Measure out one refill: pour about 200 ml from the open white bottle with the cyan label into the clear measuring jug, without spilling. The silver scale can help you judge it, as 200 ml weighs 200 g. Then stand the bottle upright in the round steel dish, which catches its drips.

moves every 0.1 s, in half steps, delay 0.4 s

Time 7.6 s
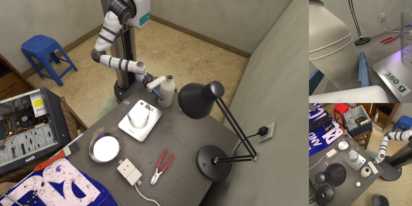C557 R520665362561500421421500439096e423647425

R502500501500500500460
R500500500500500500490
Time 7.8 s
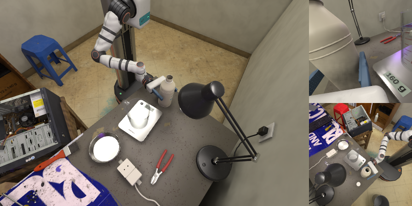C557 R520665362561500421421500439096e423647425

R500500500500500500490
R502500501500500500490
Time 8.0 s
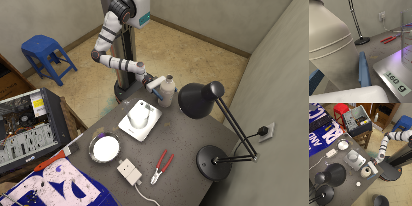C557 R520665363561500421421500439091e423647426

hold
hold
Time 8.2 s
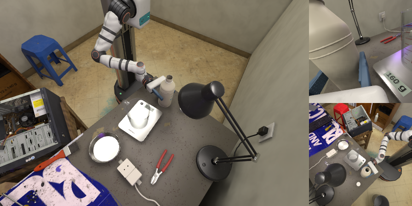C557 R520665363561500421421500439077e423647426

hold
hold
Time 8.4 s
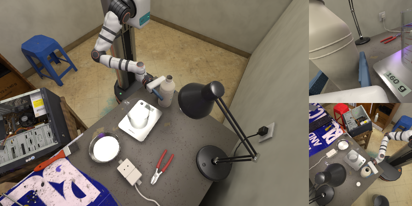C557 R520665363561500421421500439077e423647425

hold
hold
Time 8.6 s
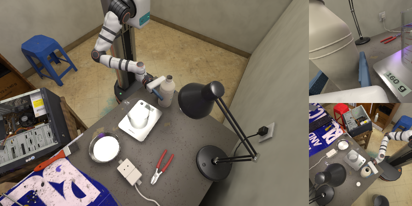C557 R520665363561500421421500439077e423647426

R501486498501500498500
R501472494503500495500
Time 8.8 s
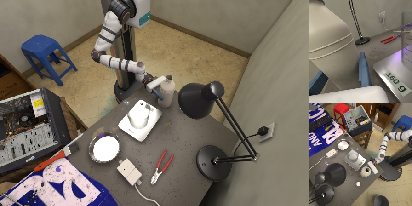C557 R520665363561500421421500439077e423647425

R503462486505500487500
R502460476510500478500
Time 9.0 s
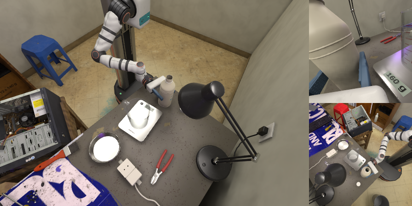C557 R520665363561500421421500439077e423647425

R498466467513504473500
R492476461517506470500
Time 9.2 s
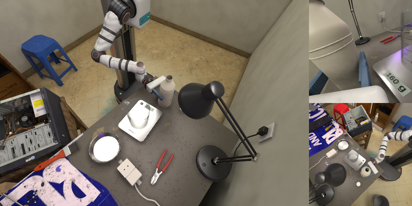C557 R520664362561500421421500439077e423646424

R486484463518508471500
R483486470518510471500
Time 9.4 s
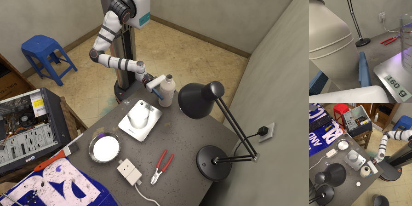C557 R520661360561500421421505439077e423643421

R483490477520510472500
R486492481520510472500
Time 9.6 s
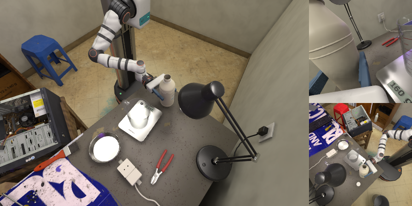C557 R520657357560498420421516440077e423640418

R488492484520510472500
R489494487520508472500
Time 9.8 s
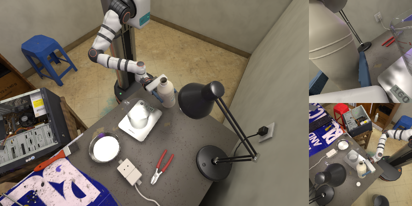C557 R518656352558497418422529444077e424638416

R491496491516506475500
R495496493514506478500
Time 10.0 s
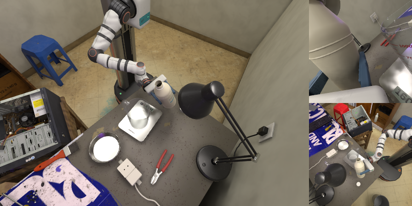C557 R516655349554497416424542450077e424637415

R497496496511506483500
R498494499506504490500
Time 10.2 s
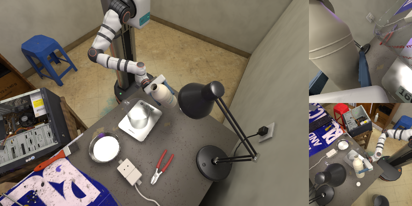C557 R515654347551498414428553456077e424636414

R499496502
R501496503500500496500
